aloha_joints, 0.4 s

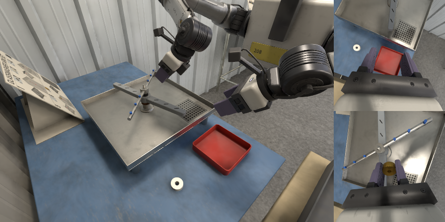R joints 116 21 -115 95 86 -98 -45, 575 -157 226, 27 -53 -81, -92 -38 -5, 29. L joints 112 42 -111 103 124 -39 152, 552 87 232, 18 -68 -71, -97 -26 0, 60. Torso joints 240. Camera 895 267 506, -47 -60 -64, -77 63 -3
[1.950, 0.725, -1.932, 1.802, 2.167, -0.681, 2.650, 0.64, 2.020, 0.363, -2.007, 1.651, 1.498, -1.705, -0.777, 0.31, 0.240]

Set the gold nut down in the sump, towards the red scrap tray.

[1.952, 0.725, -1.931, 1.802, 2.168, -0.682, 2.651, 0.64, 1.990, 0.386, -1.873, 1.786, 1.711, -1.660, -0.439, 0.17, 0.239]
